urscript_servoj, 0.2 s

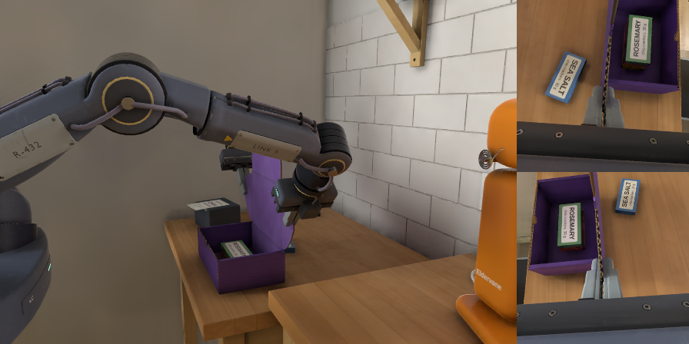R joints -2 64 -7 43 30 76 80, 664 -77 159, -1 68 -73, 100 1 0, 2. L joints 6 59 -16 43 29 82 74, 654 221 157, 3 -57 -82, -100 -5 0, 2. Torso joints 582. Base. Camera 376 -783 403, 29 94 -19, 95 -30 -1
servoj([-0.0287, 1.1178, -0.1221, 0.7519, 0.5274, 1.3309, 1.3883]) # right
rq_move(250) # right
servoj([0.0960, 1.0324, -0.2782, 0.7483, 0.5025, 1.4304, 1.2865]) # left
rq_move(250) # left
set_torso([0.582])
set_base([0.000, 0.000, 0.0000])

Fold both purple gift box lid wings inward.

servoj([-0.0436, 1.0356, -0.1307, 0.9205, 0.5576, 1.1819, 1.4221]) # right
rq_move(255) # right
servoj([0.0751, 0.9641, -0.2910, 0.8887, 0.5248, 1.3140, 1.3326]) # left
rq_move(255) # left
set_base([0.000, 0.000, 0.0002])
